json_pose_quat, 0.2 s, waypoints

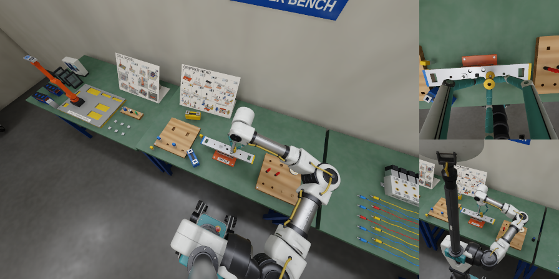R 513 50 155, -1 0 -100, -55 -83 0, 23, tips 0 -17 199, 16 9 199, -15 9 199. Base. Camera 113 21 974, 43 20 -88, 41 -91 0
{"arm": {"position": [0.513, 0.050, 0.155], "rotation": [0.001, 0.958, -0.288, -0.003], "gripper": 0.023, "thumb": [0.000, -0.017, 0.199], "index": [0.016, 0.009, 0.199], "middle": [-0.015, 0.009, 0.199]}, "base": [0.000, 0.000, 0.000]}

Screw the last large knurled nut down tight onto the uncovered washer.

{"arm": {"position": [0.515, 0.091, 0.153], "rotation": [0.001, 0.973, -0.230, -0.004], "gripper": 0.008, "thumb": [0.000, -0.008, 0.197], "index": [0.003, 0.001, 0.195], "middle": [-0.002, 0.002, 0.195]}}
